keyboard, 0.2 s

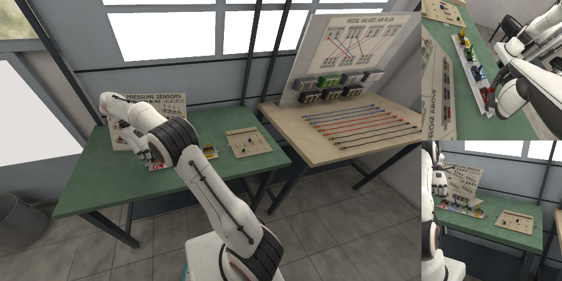R -273 576 479, 0 100 2, 81 1 -59, 0, tips 24 52 154, 27 81 156, 9 64 89, -15 60 80, -31 59 72. Base. Camera 1492, 0 70 72, 100 0 0

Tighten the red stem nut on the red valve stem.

> a1 w1 e20
